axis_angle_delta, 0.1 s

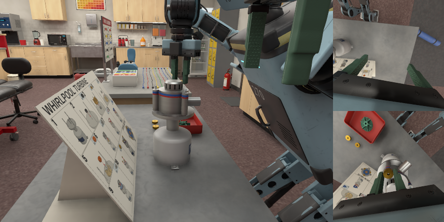R 389 4 251, 0 1 -100, -87 49 0, 27. L 295 418 347, 0 0 -100, 0 100 0, 110. Base. Camera 408 682 375, 3 -95 -32, -100 -4 1

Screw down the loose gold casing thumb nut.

right position: -0.1 -0.2 -0.1; rotation: -0.02 0.04 -1.00 26.5; gripper: 1.6
left position: 0.0 -0.1 0.1
base: 0.0 0.0 0.0
